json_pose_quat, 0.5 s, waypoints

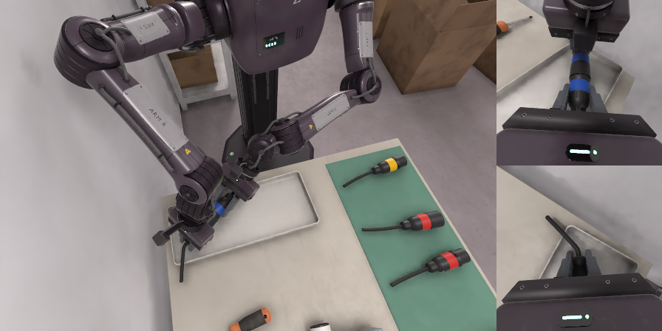R 491 -444 31, 7 -36 -93, -88 -46 11, 23. L 435 -333 40, 30 -75 -58, -89 -45 11, 35. Camera 728 -309 757, -47 12 -87, 37 93 -7
{"right": {"position": [0.491, -0.444, 0.031], "rotation": [0.139, 0.845, -0.501, 0.125], "gripper": 0.023}, "left": {"position": [0.435, -0.333, 0.040], "rotation": [0.281, 0.771, -0.445, 0.360], "gripper": 0.035}}

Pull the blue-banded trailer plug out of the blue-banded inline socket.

{"right": {"position": [0.495, -0.451, 0.033], "rotation": [0.144, 0.843, -0.501, 0.134], "gripper": 0.000}, "left": {"position": [0.431, -0.324, 0.037], "rotation": [0.267, 0.782, -0.434, 0.359], "gripper": 0.000}}
